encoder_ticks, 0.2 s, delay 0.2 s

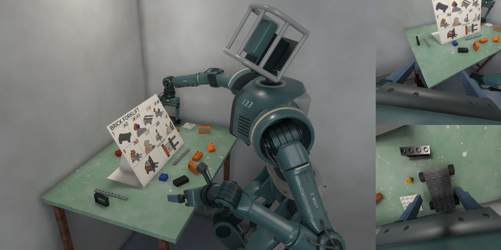R joints 67 74 -79 46 -84 77 -92, 400 -674 65, 3 4 -100, 88 -47 1, 84. L joints -22 34 24 142 -98 71 -48, 336 206 172, 51 -70 -49, -85 -48 -20, 110. Torso joints 317. Base. Camera 355 1020 802, -3 -90 -43, -100 5 -3
2812,2892,1149,2570,1097,2928,1003,84,1796,2432,2320,3659,930,2856,1506,110,317,0,0,2048

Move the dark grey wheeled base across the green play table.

2794,2850,1149,2501,1107,2916,963,84,1795,2432,2321,3659,930,2856,1506,110,317,0,0,2048
